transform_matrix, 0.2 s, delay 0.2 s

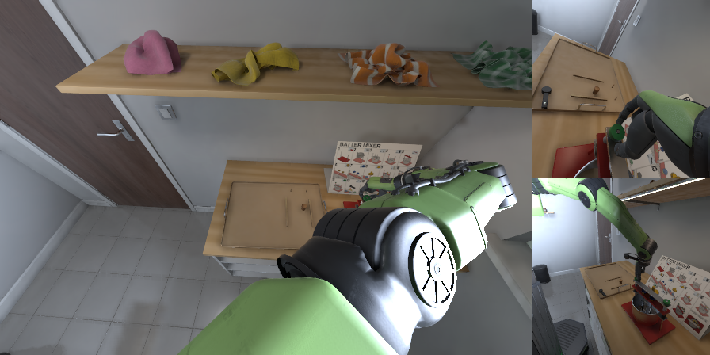R 122 -659 195, 0 1 -100, 98 21 0, 17, tips 8 25 124, 22 68 125, 6 45 69, -10 41 61. Base. Head -41 53. Camera 106 -49 875, 46 -40 -80, -65 -76 0
matrix: -0.212 0.977 -0.005 0.122 0.977 0.212 0.008 -0.659 0.009 -0.003 -1.000 0.195; gripper: 0.017; thumb: 0.008 0.025 0.124; index: 0.022 0.068 0.125; middle: 0.006 0.045 0.069; ring: -0.010 0.041 0.061
base: 0.000 0.000 0.000
head: -0.713 0.919

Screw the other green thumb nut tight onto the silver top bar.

gripper: 0.000; thumb: 0.008 0.044 0.123; index: 0.025 0.049 0.121; middle: 0.006 0.045 0.068
head: -0.711 0.919
